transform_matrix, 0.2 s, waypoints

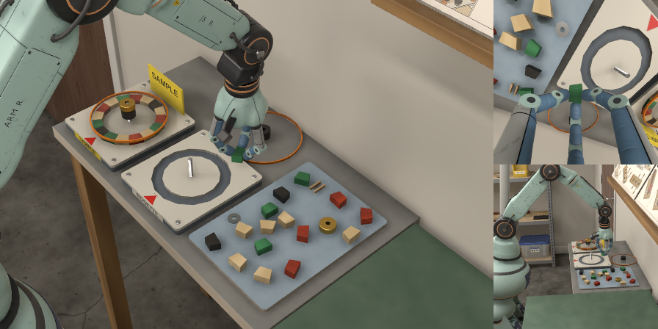R 504 44 89, 2 7 -100, -8 99 7, 16, tips 0 -19 146, 15 9 146, -10 6 144. Base. Camera -82 -757 1002, 43 58 -69, 80 -60 -1
matrix: -0.997 -0.081 0.019 0.504 -0.080 0.994 0.068 0.044 -0.024 0.066 -0.998 0.089; gripper: 0.016; thumb: 0.000 -0.019 0.146; index: 0.015 0.009 0.146; middle: -0.010 0.006 0.144
base: 0.000 0.000 0.000

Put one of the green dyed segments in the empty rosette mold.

matrix: -0.788 0.615 0.037 0.467 0.614 0.780 0.123 0.139 0.047 0.119 -0.992 0.066; gripper: 0.002; thumb: 0.000 -0.015 0.144; index: 0.012 0.004 0.143; middle: -0.010 0.005 0.143
